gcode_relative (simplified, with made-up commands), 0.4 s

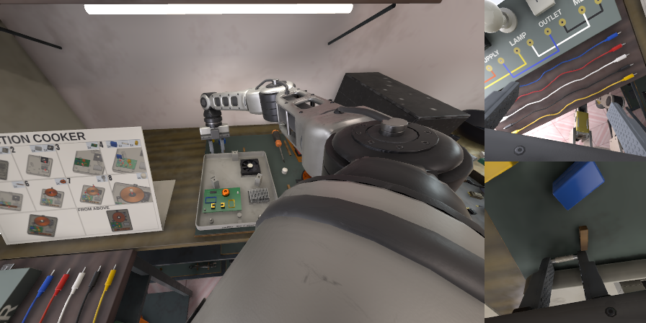R 481 -399 827, -26 23 -94, -66 -75 0, 31. L 403 295 1081, 0 0 -100, 0 -100 0, 110. Base. Head -52 45. Camera 90 -64 1285, 44 -56 -71, -79 -62 0

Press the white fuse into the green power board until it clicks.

T1 G91 G1 X-16.9 Y-25.7 Z12.6 A0.0 B0.0 C0.0 S26.1
